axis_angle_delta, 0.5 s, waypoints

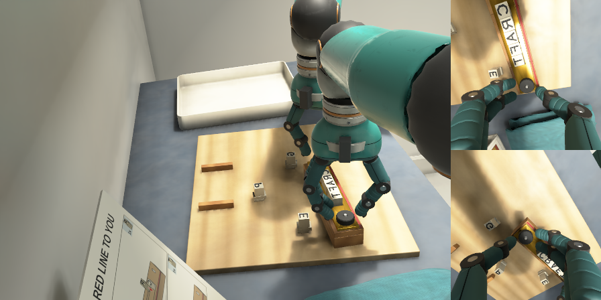R 451 -77 75, 0 0 -100, -87 50 0, 29, tips 0 -24 146, 12 22 146, -12 23 146. L 423 79 75, 1 0 -100, -99 13 -1, 29, tips 0 23 145, 12 -23 147, -12 -22 146. Base. Camera 485 659 526, 15 -85 -51, -99 -10 -11

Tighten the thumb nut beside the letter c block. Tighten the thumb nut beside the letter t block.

right position: 0.1 0.1 -0.5; rotation: 0.00 0.00 1.00 35.9; gripper: 2.9; thumb: 0.0 0.0 0.0; index: 0.0 0.0 0.0; middle: 0.0 0.0 0.0
left position: 0.0 0.0 -0.5; rotation: 0.00 0.00 1.00 35.9; gripper: 3.0; thumb: 0.0 0.0 0.0; index: 0.0 0.0 0.0; middle: 0.0 -0.1 0.0
base: 0.0 -0.1 0.0
